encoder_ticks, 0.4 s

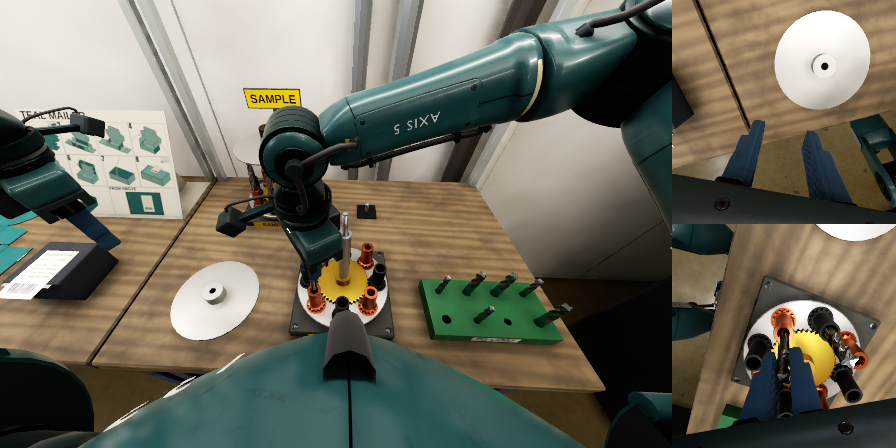R joints 113 6 -101 109 -70 75 -26, 311 52 174, -1 0 -100, 83 56 0, 11. L joints 142 86 -122 124 -76 104 9, 319 371 230, 0 -1 -100, -50 -87 0, 36. Torso joints 409. Base. Camera 110 3 488, 69 3 -72, 4 -100 0
3337,2112,898,3289,1253,2900,1757,11,3665,3029,660,3459,1185,3237,2148,36,409,0,0,2048

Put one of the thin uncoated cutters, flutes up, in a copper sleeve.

3331,2108,892,3288,1245,2894,1761,0,3666,3029,660,3459,1185,3237,2149,36,409,0,0,2048
